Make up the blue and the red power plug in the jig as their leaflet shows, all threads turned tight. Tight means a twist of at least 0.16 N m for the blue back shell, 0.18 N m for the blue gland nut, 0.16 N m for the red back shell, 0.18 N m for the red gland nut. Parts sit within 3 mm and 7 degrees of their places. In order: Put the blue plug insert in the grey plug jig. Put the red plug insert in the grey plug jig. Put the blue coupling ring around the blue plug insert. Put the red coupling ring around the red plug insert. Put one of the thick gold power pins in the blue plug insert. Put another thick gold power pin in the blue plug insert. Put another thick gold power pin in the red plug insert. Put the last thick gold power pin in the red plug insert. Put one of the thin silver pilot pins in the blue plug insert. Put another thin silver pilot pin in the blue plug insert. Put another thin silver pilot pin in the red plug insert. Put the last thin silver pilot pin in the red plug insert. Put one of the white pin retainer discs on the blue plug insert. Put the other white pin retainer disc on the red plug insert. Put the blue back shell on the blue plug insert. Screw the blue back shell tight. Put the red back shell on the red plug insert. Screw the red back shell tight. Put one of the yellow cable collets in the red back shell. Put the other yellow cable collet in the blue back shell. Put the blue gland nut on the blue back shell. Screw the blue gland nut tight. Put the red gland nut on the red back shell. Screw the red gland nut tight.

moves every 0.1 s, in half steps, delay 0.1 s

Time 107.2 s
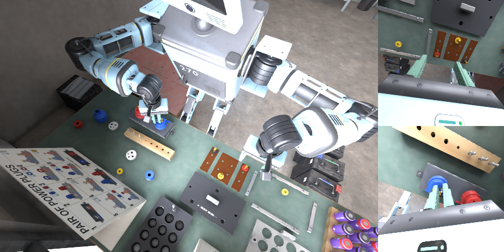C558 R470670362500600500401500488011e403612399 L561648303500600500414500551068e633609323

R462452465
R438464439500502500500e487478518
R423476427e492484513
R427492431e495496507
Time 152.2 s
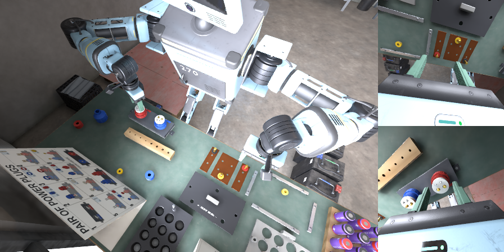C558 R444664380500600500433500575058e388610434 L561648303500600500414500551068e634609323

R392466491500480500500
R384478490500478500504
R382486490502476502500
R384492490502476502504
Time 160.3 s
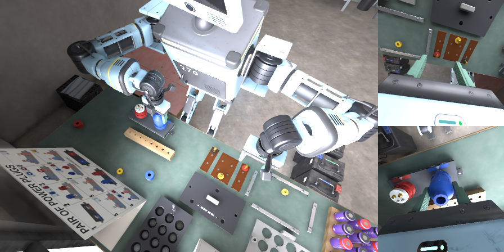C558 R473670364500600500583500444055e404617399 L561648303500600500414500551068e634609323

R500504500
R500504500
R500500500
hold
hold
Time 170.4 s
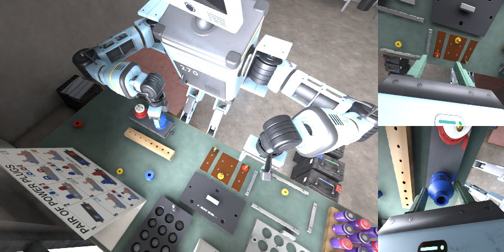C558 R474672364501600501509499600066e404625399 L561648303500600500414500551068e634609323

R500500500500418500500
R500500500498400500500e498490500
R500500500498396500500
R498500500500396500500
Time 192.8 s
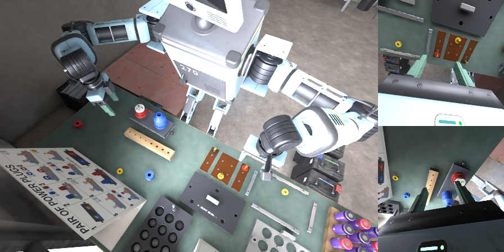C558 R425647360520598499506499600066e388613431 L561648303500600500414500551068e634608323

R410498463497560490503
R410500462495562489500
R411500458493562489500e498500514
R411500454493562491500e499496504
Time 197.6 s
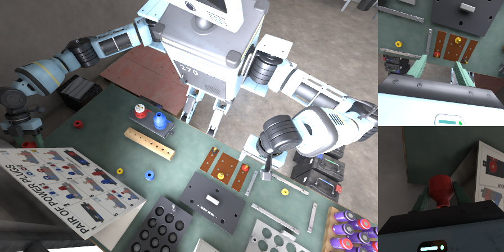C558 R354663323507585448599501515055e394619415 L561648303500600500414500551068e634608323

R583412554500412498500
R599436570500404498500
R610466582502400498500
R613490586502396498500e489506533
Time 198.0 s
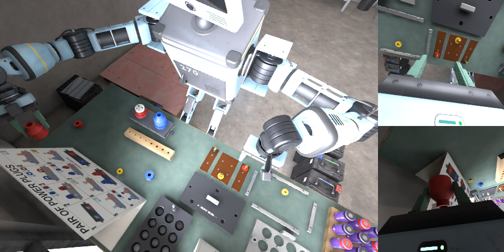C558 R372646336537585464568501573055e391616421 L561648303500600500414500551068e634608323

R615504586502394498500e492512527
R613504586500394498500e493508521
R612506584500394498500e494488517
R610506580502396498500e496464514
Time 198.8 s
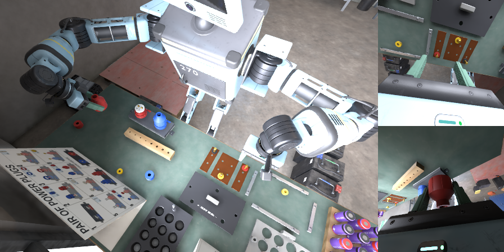C558 R421648369537586536430500572055e390605425 L561648303500600500414500551068e634608323

R618524526502424498500e527480433
R611534517502436498500e532490428
R577552511500456498500e528500441
R538560505500474500500e517512464
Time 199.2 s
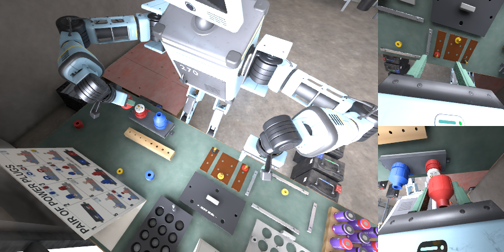C558 R444654375514585551404500526055e396602411 L561648303500600500414500551068e634608323

R514550504e506516485
R504530503
R500512498498500500500
hold
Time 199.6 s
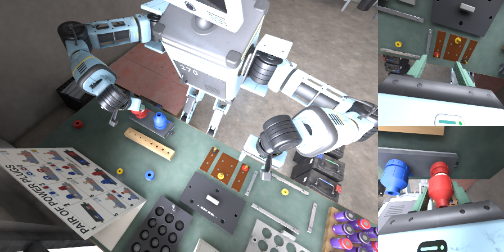C558 R447663375510585551402500519055e397605409 L561648303500600500414500551068e634608323

R500500500
hold
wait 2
R502500502
R501500506
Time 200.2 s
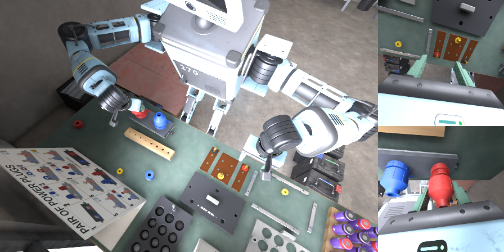C558 R447663375510585551402500519055e397605409 L561648303500600500414500551068e634608323

R501502510
R502502512
R502502512
R503502510
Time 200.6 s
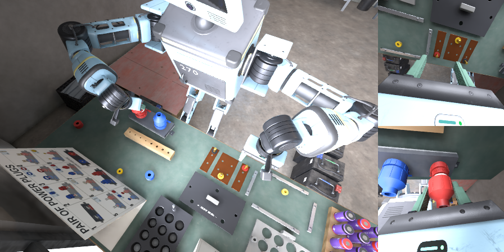C558 R448663377510585551402500519055e396605411 L561648303500600500414500551068e634608323

R503502510
R501502510
R501500510
R502500512
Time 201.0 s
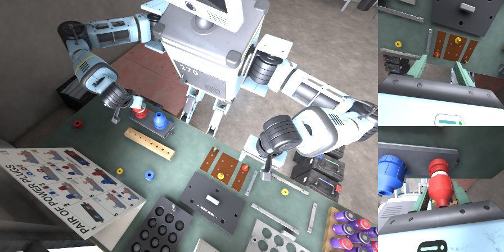C558 R448664380510585551402500519055e395605412 L561648303500600500414500551068e634608323

R503502510
R501506504
R500510500
R500510500
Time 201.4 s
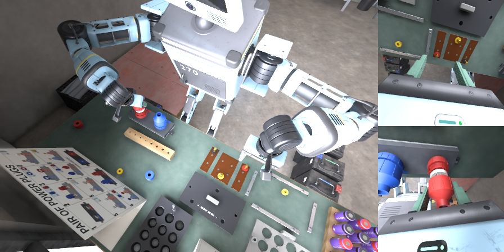C558 R448665381510585551402500519055e395606413 L561648303500600500414500551068e634608323

R500510500
R500510500
R500510500
R500510500
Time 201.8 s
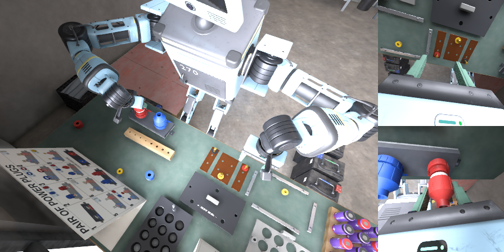C558 R448667381510585551402500519055e395607413 L561648303500600500414500551068e634608323

R500510500
R500510500
R500510500
R500506500
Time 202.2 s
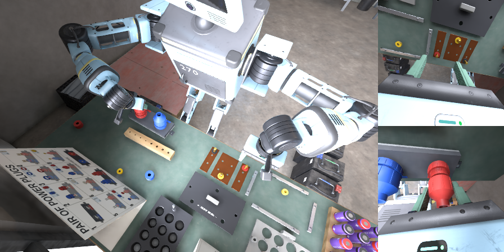C558 R448669381510585551402500519055e395609413 L561648303500600500414500551068e634608323

R500504500
R500504500
R500504500
R500504500
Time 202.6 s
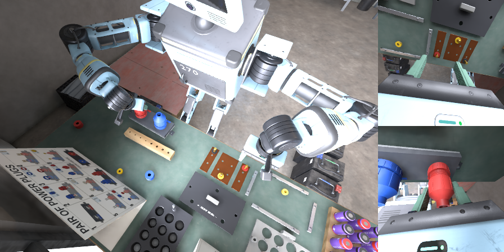C558 R448670381510585551402500519055e395609413 L561648303500600500414500551068e634608323

R500504500
R500500500
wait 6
R500502500
hold
R500504500
R500506500
R500500500
hold
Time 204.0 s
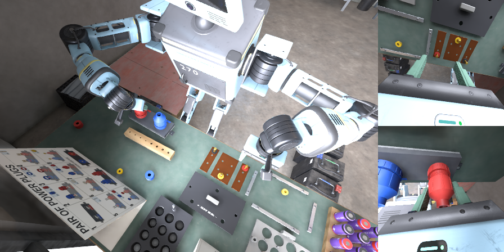C558 R448670381510585551402500519055e395609412 L561648303500600500414500551068e634608323

hold
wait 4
R500498500
R500496500
hold
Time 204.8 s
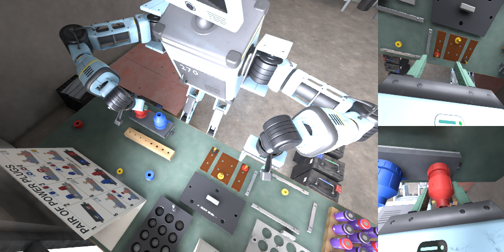C558 R448670381510585551402500519055e395609413 L561648303500600500414500551068e634608323

R498500498
hold
R500502500
R500504500
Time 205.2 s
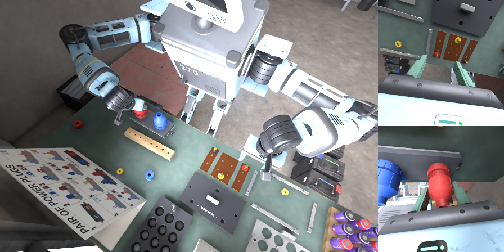C558 R448670381510585551402500519055e395609412 L561648303500600500414500551068e634608323

R500504500
R500504500
R500504500
R500504500
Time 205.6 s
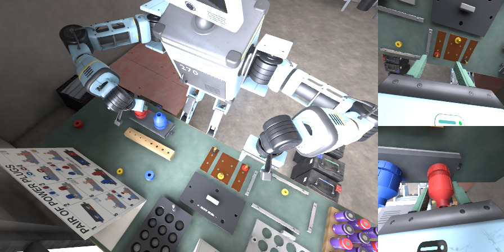C558 R448671381510585551402500519055e395610412 L561648303500600500414500551068e634608323

R500504500
R500504500
R500504500
hold
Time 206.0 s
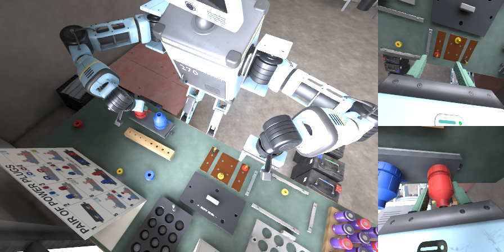C558 R448672381510585551402500519055e395610412 L561648303500600500414500551068e634608323

R500502500
R500504500
hold
R500500500
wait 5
R500500500500500500510
hold
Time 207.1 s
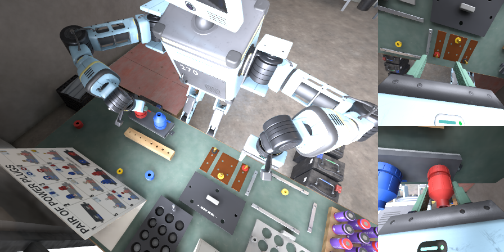C558 R448672381510585551402500519057e395610412 L561648303500600500414500551068e634608323

hold
hold
R500500500492500501500
R500502498477500503500
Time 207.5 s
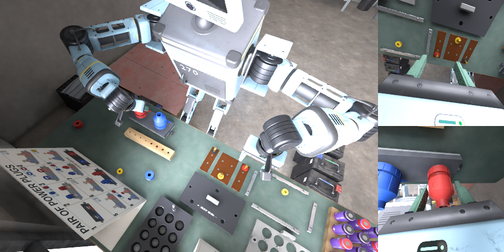C558 R448672381510587549402500519065e395610413 L561648303500600500414500551068e634608323

R500502498467500506500
R498500498465500507500
R498500498465500507500
R499500496465500507500
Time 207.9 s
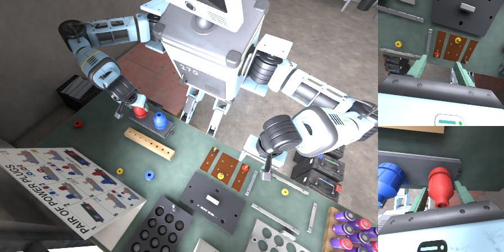C558 R448672380505597526402500519065e391608421 L561648303500600500414500551068e634608323

R499500496465500507500
R500500498465500507500
R500498498473500504500
hold
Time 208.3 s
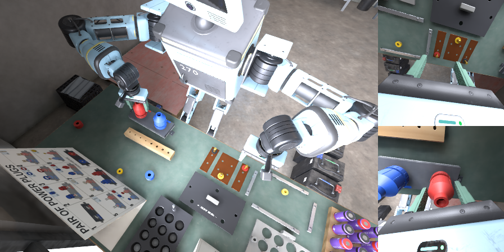C558 R448672380500600501402500519065e389608429 L561648303500600500414500551068e634608323

R500500500496500499500
hold
R500500500500500500487
hold
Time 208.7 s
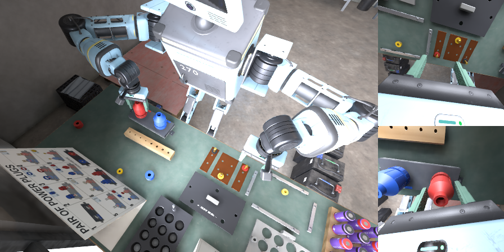C558 R448672380500600500402500519061e389608429 L561648303500600500414500551068e634608323

hold
hold
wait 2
R500500500500538500500e500494500
R500500500502578500500
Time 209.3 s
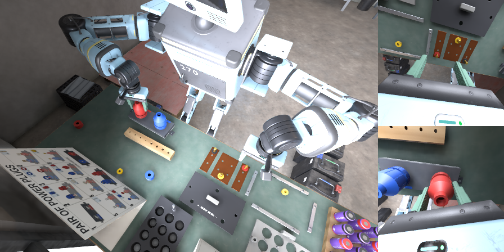C558 R448672380500600500403500522056e389607429 L561648303500600500414500551068e634608323

R500500500502592500500
R500500500500592500500e502498498
R500502500500592500500
R500502500500592500500
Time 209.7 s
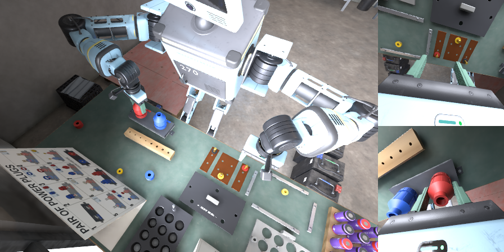C558 R448672380500600500439500579056e389607429 L561648303500600500414500551068e634608323

R500502500500592500500
R502502500500592498500e500500502
R502502500500592498500
R502502498500586500500
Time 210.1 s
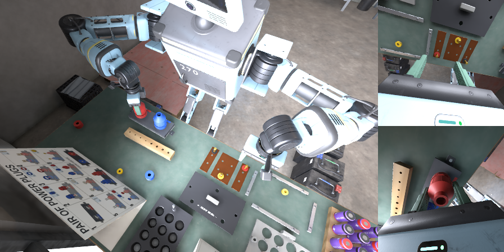C558 R448672380500600500503500600056e389608429 L561648303500600500414500551068e634608323

R502502498500554500500
hold
hold
hold
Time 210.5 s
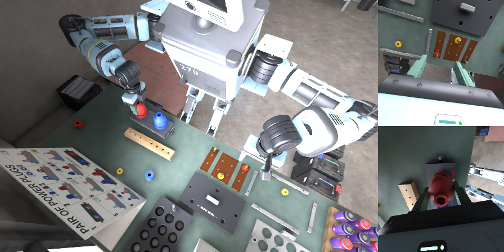C558 R448672380499600500535500594056e389608429 L561648303500600500414500551068e634608323

R500500500500500500500
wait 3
R500500500500500500510
R500500500500500500509
hold
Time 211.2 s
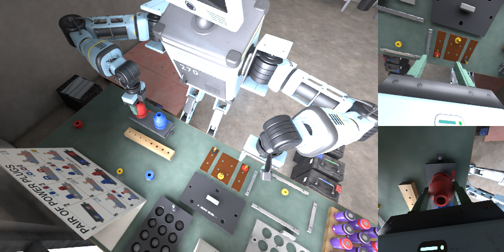C558 R448672380499600500535500594066e389608429 L561648303500600500414500551068e634608323

hold
R500500500500484498500
R500500498500444498500
R500502498498410498500
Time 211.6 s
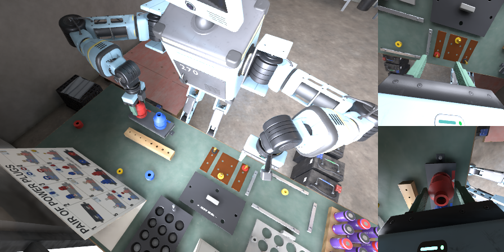C558 R448672380500600500525500597065e389608429 L561648303500600500414500551068e634608323

R500502500498396500500e500496502
R500500500500396500500
R502498498500396500500
R502500500500396500500
